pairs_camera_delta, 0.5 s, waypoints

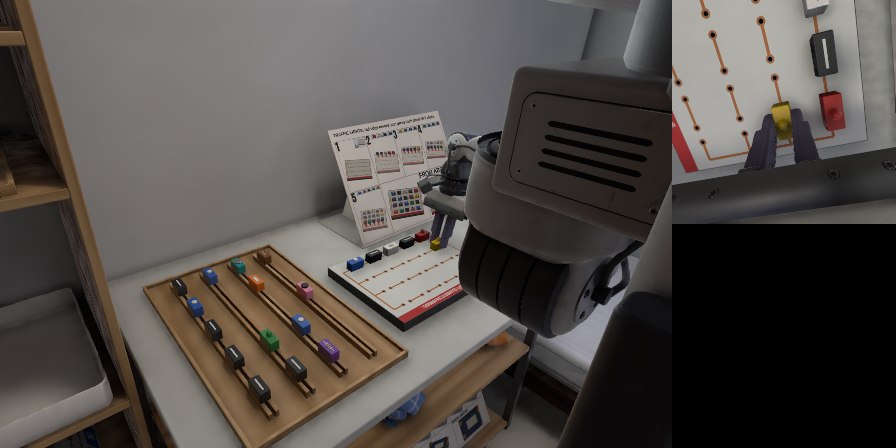R 245 40 994, -17 93 33, -61 -36 70, 17. Base. Camera 522, 2 -89 -45

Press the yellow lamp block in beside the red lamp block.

position x=+0 y=+0 z=+0 rotation rx=-0.1 ry=+0.1 rz=+0.0 grip=+15 | base forward=+0 left=+0 turn_left=+0.0
